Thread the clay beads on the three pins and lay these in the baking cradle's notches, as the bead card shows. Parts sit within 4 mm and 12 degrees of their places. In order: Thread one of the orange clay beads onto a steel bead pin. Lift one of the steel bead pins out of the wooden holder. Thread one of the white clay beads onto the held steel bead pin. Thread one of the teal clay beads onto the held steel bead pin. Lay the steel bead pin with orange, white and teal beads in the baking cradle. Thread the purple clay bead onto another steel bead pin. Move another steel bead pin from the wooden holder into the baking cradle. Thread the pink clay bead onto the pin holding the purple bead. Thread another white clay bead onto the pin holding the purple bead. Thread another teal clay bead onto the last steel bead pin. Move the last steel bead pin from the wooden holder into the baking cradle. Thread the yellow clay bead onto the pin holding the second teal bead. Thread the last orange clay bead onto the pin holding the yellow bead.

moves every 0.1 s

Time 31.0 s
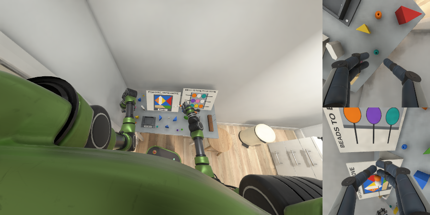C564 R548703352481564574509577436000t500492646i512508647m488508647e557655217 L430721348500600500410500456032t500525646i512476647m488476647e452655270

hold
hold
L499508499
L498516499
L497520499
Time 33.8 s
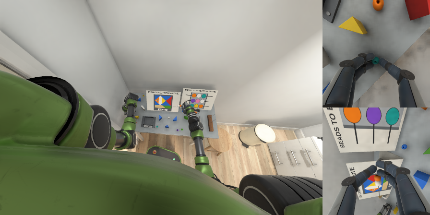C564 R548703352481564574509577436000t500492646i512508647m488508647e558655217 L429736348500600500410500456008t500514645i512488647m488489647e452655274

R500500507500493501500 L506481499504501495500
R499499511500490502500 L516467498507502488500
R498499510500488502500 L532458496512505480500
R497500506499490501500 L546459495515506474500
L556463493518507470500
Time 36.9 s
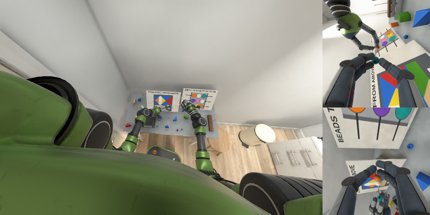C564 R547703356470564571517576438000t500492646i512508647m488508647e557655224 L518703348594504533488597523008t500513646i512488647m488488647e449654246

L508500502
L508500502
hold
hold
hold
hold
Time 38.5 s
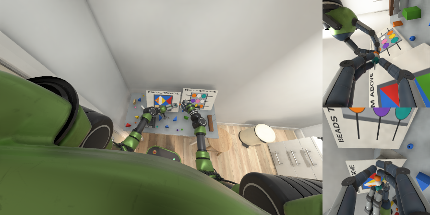C564 R547703356470564571517576438000t500492646i512508647m488508647e557655224 L530704352594504533488597523008t500513646i512488647m488488647e450655254

hold
hold
L500499499
hold
hold
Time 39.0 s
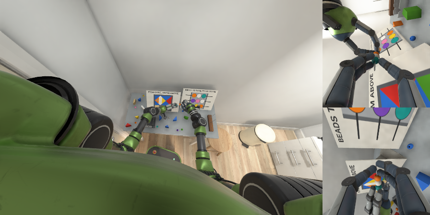C564 R547703356470564571517576438000t500492646i512508647m488508647e557655224 L530704352594504533488597523008t500513646i512488647m488488647e450655254

Lt500498499i500502499m500502499
L500499499499500499500t500499500i500501500m500501500
Lt500502500i500498500m500498500
Lt500503500i500497500m500497500
Lt500504500i500496500m500496500
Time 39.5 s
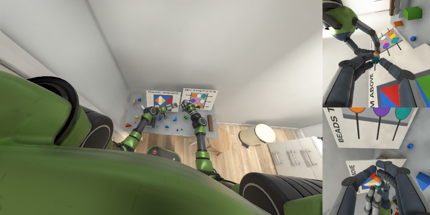C564 R547703356470564571517576438000t500492646i512508647m488508647e557655224 L530704352594504533489597522013t500516646i512486647m488486647e450655254

L499500499t500507500i500492500m500492500
L497500498501500501500t500509500i500490500m500490500
L493499497
L488498495m500496500
L482498492
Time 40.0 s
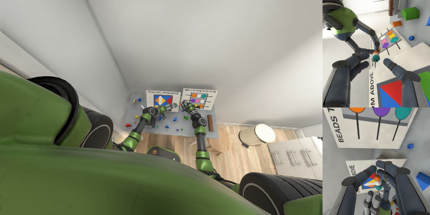C564 R547703356470564571517576438000t500492646i512508647m488508647e557655224 L528704351594504533488597522032t500525646i512476647m488476647e449655253

L474497489501501502500
L469496487502503505500
L475495485505509514500
L485494484507515524500
L497495483509520531500
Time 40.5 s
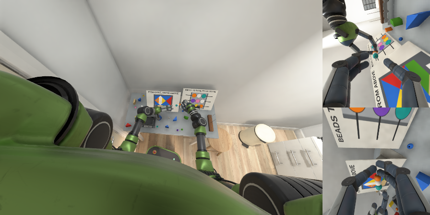C564 R547703356470564571517576438000t500492646i512508647m488508647e558655224 L519702345595519523474592530032t500526646i512476647m488476647e449654246

L503497483509521535500
L507499483510521536500
R500500499500499500500 L509499483510521536500
R502502498498493499500 L511499483510521535500
R504506497495486497500 L511499483509520534500
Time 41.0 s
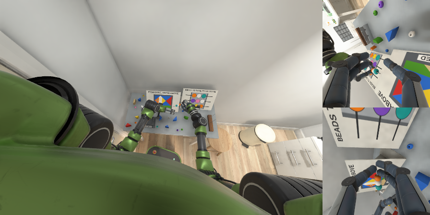C564 R547703356468565569520576438000t500492646i512508647m488508647e558655224 L522703338578562502446566553032t500526646i512475647m488476647e447654250

R508510495490477495500 L510499486508517529500
R510513493486472493500 L508499489506513523500
R512514492484469490500 L505499493504508514500
R512513491484468487500
R512510490484467485500
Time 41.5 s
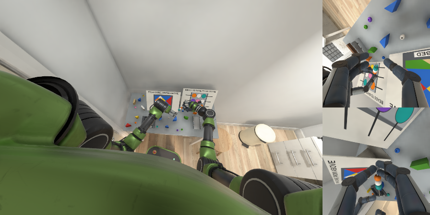C564 R550709353455580540553560440000t500492646i512508647m488508647e560655238 L524704334560580497440547565032t500526646i512475647m488476647e448655256

R511508490485467484500
R510506490486468483500
R510506490488468482500
R509505491490468481500
R509505491492467480500
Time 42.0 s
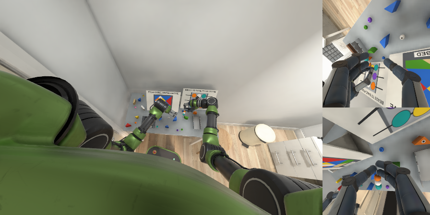C564 R555712349467594507587534464000t500492646i512508647m488508647e566651255 L524704334560580497440547565032t500526646i512475647m488476647e448655256

R508504490494467479500
R508504490495468479500
R508504490497468479500
R508505490499468479500
R508505490501468479500
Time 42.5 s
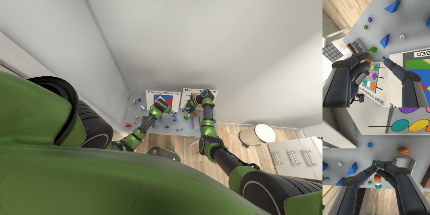C564 R559715345496600494600504507000t500492646i512508647m488508647e565647264 L524704334560580497440547565032t500526646i512475647m488476647e448655256

R508506489503468479500
R508505489505468479500
R509506489507468480500
R509506489508468481500
R509506489510468482500
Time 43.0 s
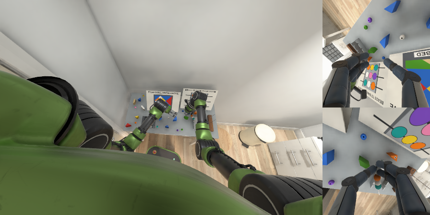C564 R563717341522597506587478545000t500492646i512508647m488508647e560649260 L524704334560580497440547565032t500526646i512475647m488476647e449655256

R509506489512468483500
R510507489513468484500
R509507489514468485500
R510507490516468486500
R509508490517468488500
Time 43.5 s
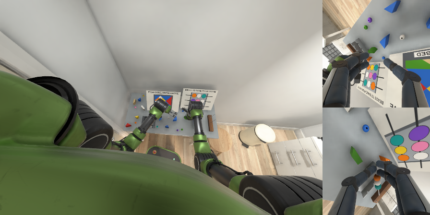C564 R568720338533587537552451570000t500492646i512508647m488508647e558654244 L524704334560580497440547565032t500526646i512475647m488476647e449655256

R509508490518468489500
R509509490519468491500
R508509491519469493500
R507508492517474495500
R505507494514480496500
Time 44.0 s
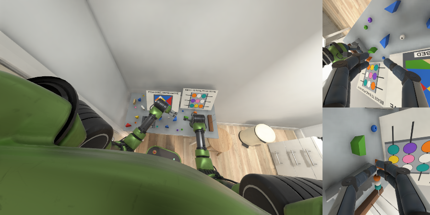C564 R571724336517569571512427568000t500492646i512508647m488508647e558655225 L524704334560580497440547565032t500526646i512475647m488476647e449655256

R503504496509487497500 L500500499
hold
hold
hold
hold
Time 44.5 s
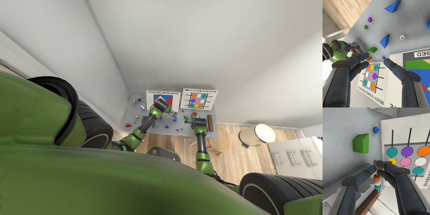C564 R572725335512564576505424564000t500492646i512508647m488508647e557655221 L524704334560580497440547565032t500526646i512475647m488476647e449655256

hold
hold
R500500499501500502500
R500501499501500504500
R500503499501500507500
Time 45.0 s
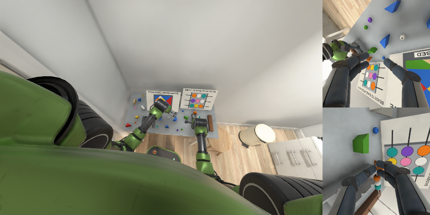C564 R572725335511564576507423564000t500492646i512508647m488508647e557655221 L524704334560580497440547565032t500526646i512475647m488476647e449655256

R501503499501500508500
R501503499501500509500
R501503499501500509500
R501503499501500508500
R501503499501499507500
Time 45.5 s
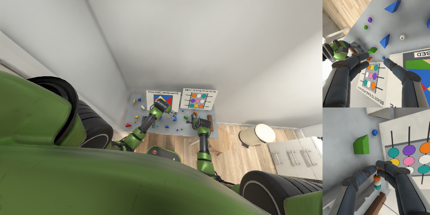C564 R572727335503564577516424563000t500492646i512508647m488508647e557655222 L524704334560580497440547565032t500526646i512475647m488476647e449655256

R501504499
R500505499
R500506499
R499507499
hold
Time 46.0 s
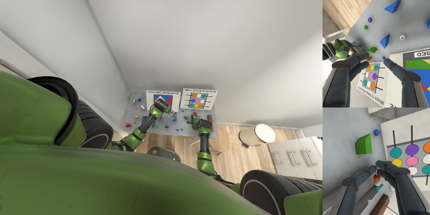C564 R572729335500564577518424563000t500492646i512508647m488508647e557655223 L524704334560580497440547565032t500526646i512475647m488476647e449655256

hold
R500500499
hold
hold
R500500499501500500500t500502499i500498499m500497499
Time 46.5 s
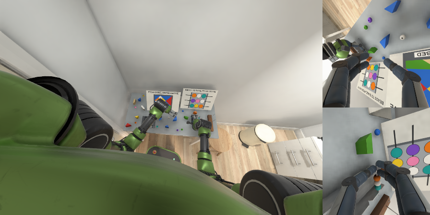C564 R572729335500564577518424563000t500492646i512508647m488508647e557655223 L524704334560580497440547565032t500526646i512475647m488476647e449655256

R499500499502500500500t500501500i500499500m500499500
Rt500498500i500502500m500502500
Rt500497500i500503500m500503500
Rt500496500i500504500m500504500
R500499499t500492500i500507500m500508500
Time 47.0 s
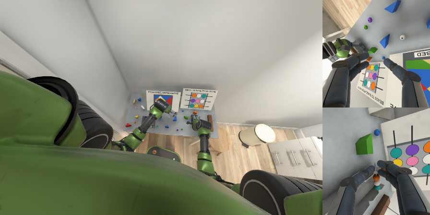C564 R572730335500562578518423561006t500488646i512511647m488511647e557655222 L524704334560580497440547565032t500526646i512475647m488476647e449655256

Rt500491500i500509500m500509500
Rt500493499
R500500499499500500500
L501501497500501502500
R499498496 L507509489501505508500
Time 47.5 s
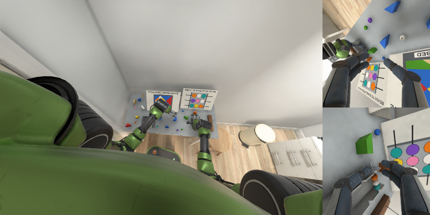C564 R572730335500563578518424562022t500480645i512519647m488519647e557655222 L524704334559581496440546565032t500526646i512475647m488476647e449655256

R499495493499500500500 L514518479502510516500
R499492490 L522529467503515525500
R500488489500501501500i500500499 L528537458505519532500
R502480488502502504500 L530542452507521534500
R506472487504503509500 L527543450509521533500
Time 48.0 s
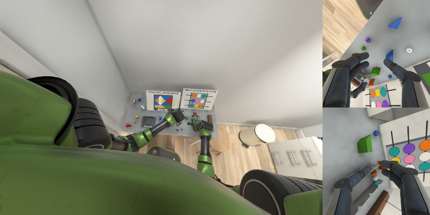C564 R572725331500563578520424562022t500480645i512519646m488519647e556655218 L533718320523597492444520581032t500526646i512475647m488476647e455655263

R516472483508507519500 L520539457510518527500
R527476480512511529500 L513532466510514520500
R537483477516515536500 L506520479
R543487477518516539500 L502510489504504505500
R546491476520517539500
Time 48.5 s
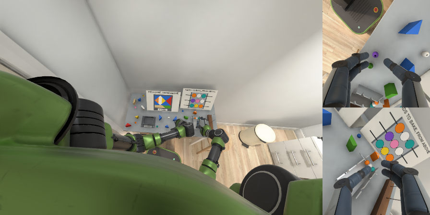C564 R584717324490546588561433542022t500480645i512519646m488519647e550654217 L537728310500600501455499589032t500526646i512475647m488476647e465654266

R548492476520518539500
R549493476521518539500
R549494477521518540500
R547496482522517540500
R544497489521517538500
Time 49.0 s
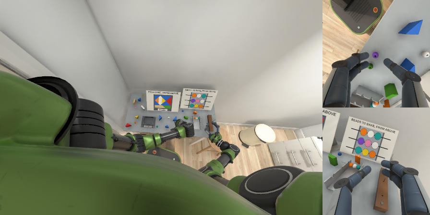C564 R604715315495514599596472508022t500480645i512519646m488519647e557655227 L537729309500600501455499589032t500526646i512475647m488476647e465654266

R535499500518514533500
R525501510515512527500
R514502519510507517500
R506501523505504509500
R502499518
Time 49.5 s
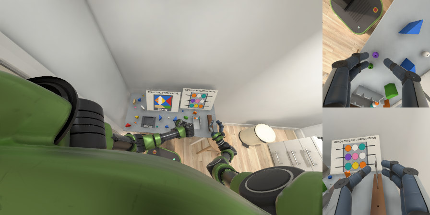C564 R613715321506498600600502494022t500480645i512519646m488519647e574653236 L537729309500600501455499589032t500526646i512475647m488476647e465654266

hold
R499499503
hold
hold
hold
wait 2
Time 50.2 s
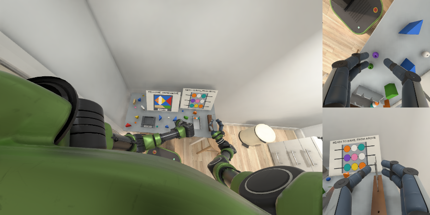C564 R613715323507498600600502493022t500480645i512519646m488519647e575653237 L537729309500600501455499589032t500526646i512475647m488476647e465654266

hold
hold
R498499499
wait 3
R498498501t500504500i500496500m500494499 L498510499499500500500t500494500i500506500m500506500
R498498502 L498519499
Rt500504500i500496500 L498522500t500494500i500506500m500506500
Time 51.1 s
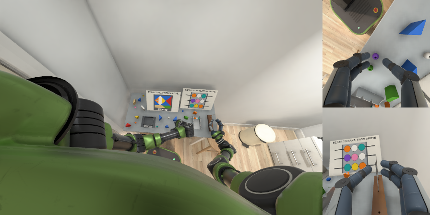C564 R613715323507498600600502494017t500482645i512517646m488516647e575653237 L537731309500600500455500589025t500522646i512479647m488480647e465654266

Rt500504500i500496500m500495500 L498518500t500494499i500506499m500506499
Rt500504500i500496500m500496500 L499511500t500494500i500506500m500506500
Rt500504500i500496500m500496500 Lt500494500i500506500m500506500
Rt500504500i500496500m500495500 Lt500495500i500505500m500505500
Rt500504500i500496500 Lt500494500i500506500m500506500
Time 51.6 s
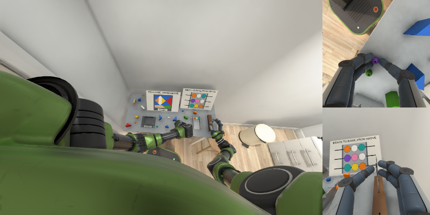C564 R613715323507498600600502494005t500488645i512512646m488510646e575653237 L537736309500600500455500589010t500514646i512487647m488487647e467654267

Rt500504500i500496500m500495500 Lt500498499i500502499m500502499
Rt500505500i500496500m500496500 Lt500495498i500503498m500503498
Rt500499500i500496500m500500499 Li500503498
Rt500501499i500501500m500498499
Rt500504498i500498499m500495498
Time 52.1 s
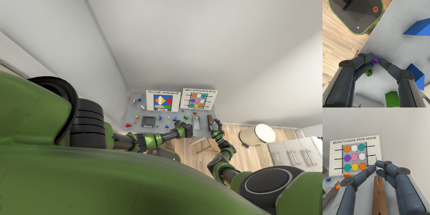C564 R613715323507498600600502494001t500490646i512507647m488508647e575653237 L537736309500600500455500589008t500513645i512487647m488488646e467654267

Rt500506498i500499499m500496499
Rt500502500i500499500m500498500
Rt500498501m500501500
Rt500497500i500501500m500502499
Rt500496500i500503500m500503499
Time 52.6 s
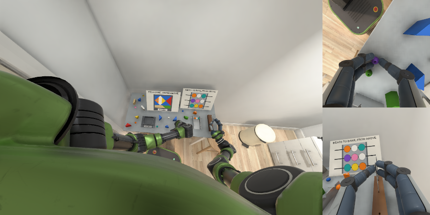C564 R613715323507498600600502494001t500490646i512508647m488508647e575653237 L537736309500600500455500589008t500513645i512487647m488488646e467654267

Rt500495500i500505500m500504500
Rt500495500i500506500m500506500
Ri500505500
hold
hold
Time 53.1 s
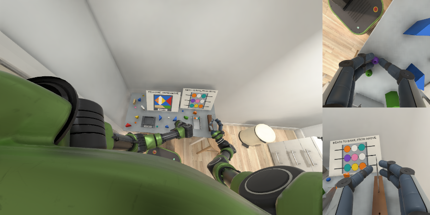C564 R613715323507498600600502494014t500484646i512515646m488515646e575653237 L537736309500600500455500589008t500513645i512487647m488488646e467654267

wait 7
R500499500500500501500t500506500i500495500m500496500
R501499500500500502500
Rt500506500i500495500m500495500
Rt500506500i500495500m500495500
Rt500506500i500495500m500495500
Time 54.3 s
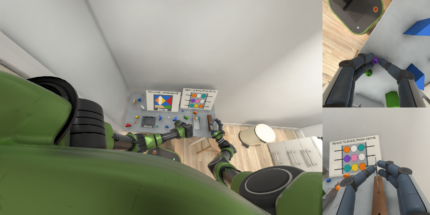C564 R613714323507498600600504494002t500491646i512510647m488510647e576653238 L537736309500600500455500589008t500513645i512487647m488488646e467654267

Ri500495500m500495500
Rt500502499i500499500m500499500
Rt500505497i500496498m500497498
hold
Rt500506498i500495498m500496499
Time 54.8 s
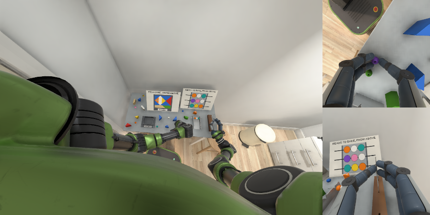C564 R613714323507498600600504494000t500492646i512508647m488508646e576653238 L537736309500600500455500589008t500513645i512487647m488488646e467654267

Rm500496499
hold
R499498499 L498495500500500498500
R499496499 L497485501500501495500
R499493499 L494474507503501487500
R499489499 L489466514506501478500
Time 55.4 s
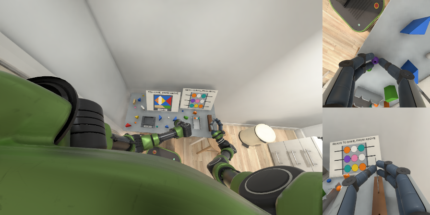C564 R613713323507498600600504494000t500493646i512508647m488508647e574653237 L536731311508600502456502590008t500513645i512487647m488488646e462655265

R499487499 L487463521510500469500
R499486499 L489461527515499464500
R498485500500500501500 L493462530520498462500
R498482501499500504500 L497464532523497461500
R492479505495500509500 L500466534524497461500
